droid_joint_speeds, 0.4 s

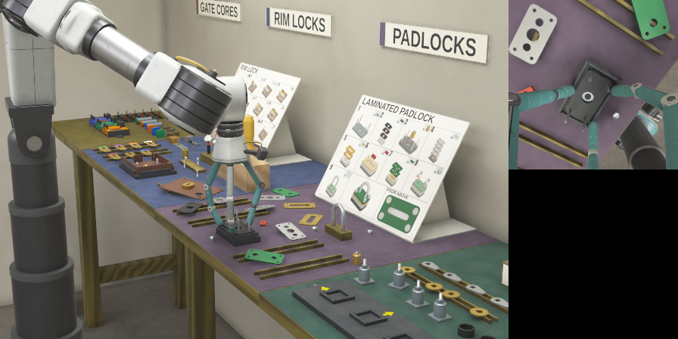R joints 54 51 -87 128 56 -85 -109, 411 -165 35, 2 -1 -100, -99 -12 -1, 61, tips 0 -37 200, 31 18 199, -32 18 199. Torso joints 497. Base. Camera -130 -1791 628, 33 91 -26, 94 -34 -1

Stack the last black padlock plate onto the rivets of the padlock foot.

[0.08, -0.08, 0.10, 0.14, 0.14, -0.20, 0.33, 0.65, 0.000, 0.000, 0.000, 0.000, 0.000, 0.000, 0.000, 0.000, 0.000, 0.000, 0.000, 0.000, 0.000]
